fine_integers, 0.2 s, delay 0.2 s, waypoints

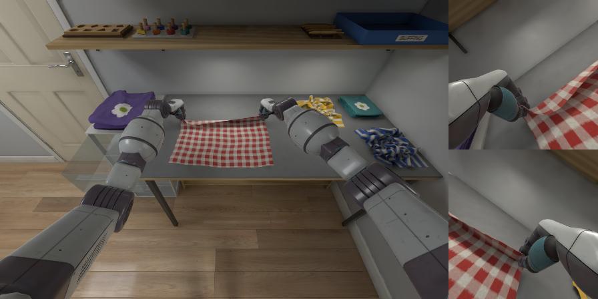R 979 -223 849, 29 5 -96, 95 14 30, 0, tips 20 49 153, 31 64 155, 6 62 154. L 977 245 847, 28 -6 -96, -95 15 -29, 0, tips 17 -52 153, 31 -61 154, 5 -67 155. Base. Head 0 49. Camera 160 0 1494, 66 0 -75, 0 -100 0
97901,-22340,84895,19173,22156,3420,0,2014,4941,15338,3130,6385,15537,562,6188,15352,97737,24455,84676,-19117,22368,-3399,0,1726,-5248,15292,3125,-6105,15445,508,-6681,15512,0,0,0,-7,8514

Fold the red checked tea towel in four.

98002,-22317,84800,19184,22157,3406,0,2641,8880,13367,2738,3491,14131,684,5055,14674,97841,24456,84576,-19126,22361,-3391,0,2639,-9073,13347,2746,-3572,14138,699,-5269,14814,-11,31,4,-30,8515
